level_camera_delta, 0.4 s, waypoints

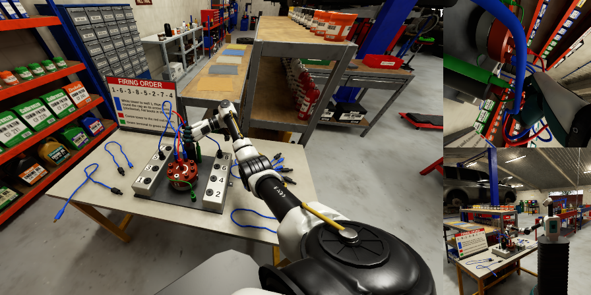R -173 465 569, -88 34 34, -37 -2 -93, 3, tips 18 34 106, 19 58 108, 7 45 63, -10 42 56, -22 42 51. Base. Head -30 42. Camera 652, 1 69 72, 100 -1 0

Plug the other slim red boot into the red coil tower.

R500507500500500500497t503524485i505477484m500500500r500501499l501500500 B501500500
